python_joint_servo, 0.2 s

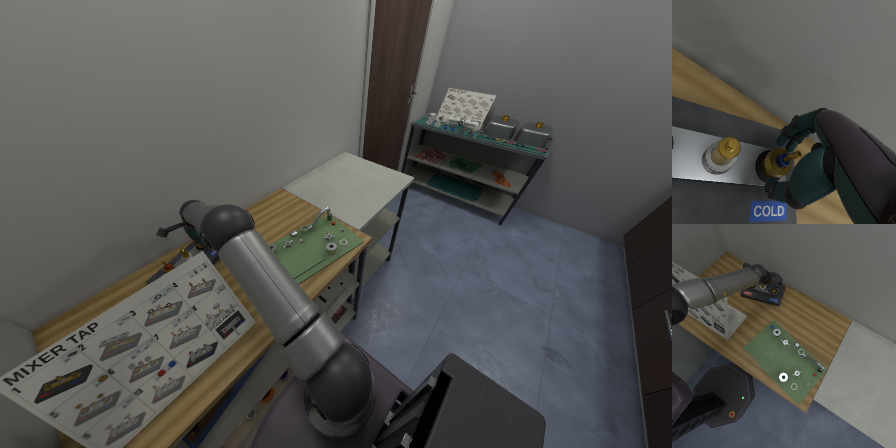R joints 6 65 1 49 2 28 -4, 813 -48 77, 2 0 -100, 100 -5 2, 43, tips 15 18 124, 24 76 125, 6 76 125, -10 40 66, -22 39 60. Torso joints 685. Base. Camera -4 90 756, 46 -56 -68, -77 -64 0
arm.servo_j([0.100, 1.134, 0.018, 0.862, 0.037, 0.482, -0.075])
arm.gripper.move(0.043)
arm.move_thumb(0.015, 0.018, 0.124)
arm.move_index(0.024, 0.076, 0.125)
arm.move_middle(0.006, 0.076, 0.125)
arm.move_ring(-0.010, 0.040, 0.066)
arm.move_little(-0.022, 0.039, 0.060)
torso.move(0.685)
base.move(0.000, 0.000, 0.000)

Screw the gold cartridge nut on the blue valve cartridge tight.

arm.gripper.move(0.034)
arm.move_thumb(0.015, 0.023, 0.124)
arm.move_index(0.024, 0.071, 0.125)
arm.move_middle(0.006, 0.071, 0.125)
arm.move_ring(-0.010, 0.040, 0.067)
arm.move_little(-0.021, 0.039, 0.059)
